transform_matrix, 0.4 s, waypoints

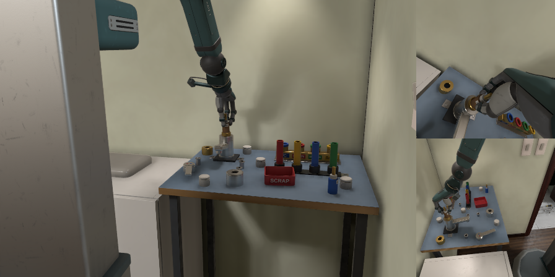R 692 -168 983, 0 0 -100, 96 -28 0, 16, tips 15 30 124, 21 62 126, 4 60 125. Base. Camera -522 -373 1231, 95 21 -24, 21 -98 -3
matrix: 0.278 0.961 0.001 0.692 0.961 -0.278 -0.001 -0.168 0.000 0.002 -1.000 0.983; gripper: 0.016; thumb: 0.015 0.030 0.124; index: 0.021 0.062 0.126; middle: 0.004 0.060 0.125
base: 0.000 0.000 0.000

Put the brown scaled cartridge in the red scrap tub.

matrix: 0.277 0.961 0.003 0.657 0.961 -0.277 0.001 -0.196 0.001 0.002 -1.000 1.023; gripper: 0.002; thumb: 0.018 0.055 0.115; index: 0.020 0.045 0.119; middle: 0.005 0.053 0.122
base: 0.000 0.000 -0.001
